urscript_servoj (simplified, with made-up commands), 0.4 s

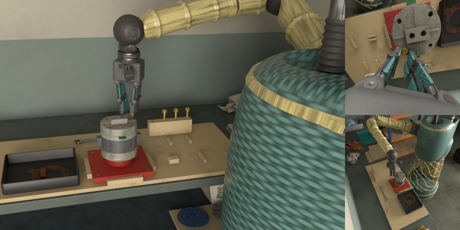R joints 118 35 68 111 110 78 -55, 667 -62 177, 1 0 -100, 82 57 1, 19. Torso joints 551. Base. Camera -247 658 642, 66 -65 -38, -69 -72 3
servoj([2.0606, 0.6138, 1.1930, 1.9425, 1.9122, 1.3558, -0.9639])
rq_move(211)
set_torso([0.551])
set_base([0.000, 0.000, 0.0000])

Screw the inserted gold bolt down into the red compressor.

servoj([1.9799, 0.6017, 1.2874, 1.9128, 1.8698, 1.4175, -1.7746])
